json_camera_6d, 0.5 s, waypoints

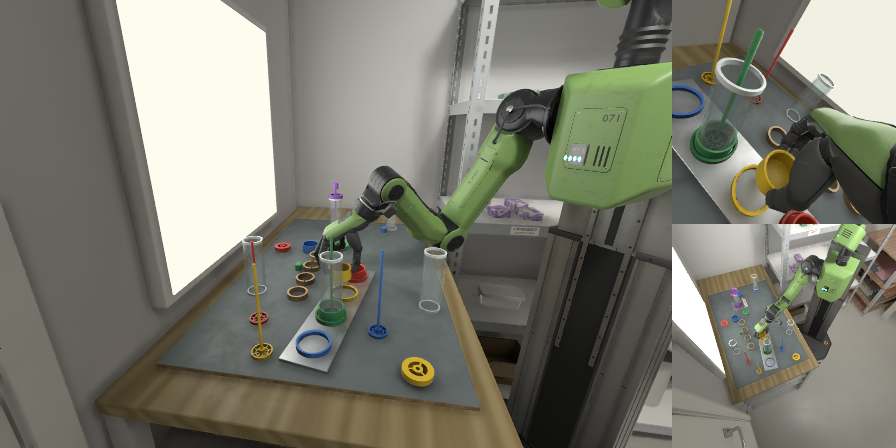R 8 102 720, 0 95 32, -100 -1 3, 48, tips 15 14 124, 23 77 126, 6 77 125, -10 42 56. Base. Camera 412, 0 -95 -32
{"arm": {"position": [0.008, 0.102, 0.720], "rotation": [-0.029, 0.319, -0.947, -1.000, -0.009, 0.027], "gripper": 0.048, "thumb": [0.015, 0.014, 0.124], "index": [0.023, 0.077, 0.126], "middle": [0.006, 0.077, 0.125], "ring": [-0.010, 0.042, 0.056]}, "base": [0.000, 0.000, 0.000]}

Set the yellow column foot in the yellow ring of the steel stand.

{"arm": {"position": [0.018, 0.129, 0.719], "rotation": [0.034, 0.317, -0.948, -0.999, 0.018, -0.030], "gripper": 0.033, "thumb": [0.016, 0.032, 0.121], "index": [0.023, 0.068, 0.124], "middle": [0.006, 0.067, 0.123], "ring": [-0.010, 0.041, 0.056]}, "base": [0.000, 0.000, 0.000]}
